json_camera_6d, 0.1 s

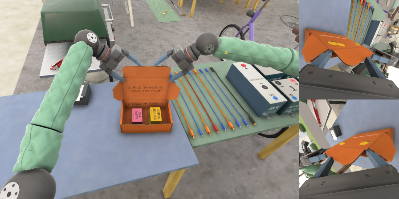R 65 -124 768, -77 46 45, 64 55 54, 101. L -87 -123 757, 70 44 57, 70 -56 -44, 101. Base. Camera 759, 5 -66 -75
{"right": {"position": [0.065, -0.124, 0.768], "rotation": [0.003, -0.701, 0.713, 0.642, 0.548, 0.537], "gripper": 0.101}, "left": {"position": [-0.087, -0.123, 0.757], "rotation": [-0.127, -0.703, 0.699, 0.703, -0.561, -0.437], "gripper": 0.101}, "base": [0.000, 0.000, 0.000]}

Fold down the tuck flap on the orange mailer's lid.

{"right": {"position": [0.066, -0.106, 0.767], "rotation": [-0.074, -0.761, 0.644, 0.640, 0.459, 0.616], "gripper": 0.098}, "left": {"position": [-0.087, -0.104, 0.756], "rotation": [-0.037, -0.765, 0.643, 0.716, -0.469, -0.517], "gripper": 0.100}, "base": [0.000, 0.000, 0.000]}
